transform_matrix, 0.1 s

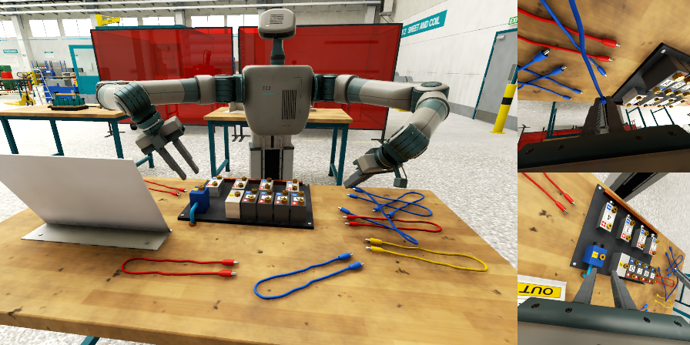R 519 -343 1026, -17 46 -87, 4 89 46, 34. L 527 177 970, -67 -21 -71, 27 -96 3, 13. Base. Camera 1325 -202 1327, -93 9 -36, 9 100 0
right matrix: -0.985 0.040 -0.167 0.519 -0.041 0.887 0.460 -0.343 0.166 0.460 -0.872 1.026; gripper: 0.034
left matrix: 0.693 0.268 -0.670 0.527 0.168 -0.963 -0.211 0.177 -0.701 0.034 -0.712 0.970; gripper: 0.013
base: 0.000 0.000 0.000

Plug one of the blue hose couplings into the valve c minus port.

right matrix: -0.985 0.040 -0.166 0.519 -0.041 0.887 0.460 -0.343 0.166 0.460 -0.872 1.027
left matrix: 0.778 0.253 -0.575 0.551 0.158 -0.965 -0.210 0.157 -0.608 0.073 -0.791 1.041; gripper: 0.000
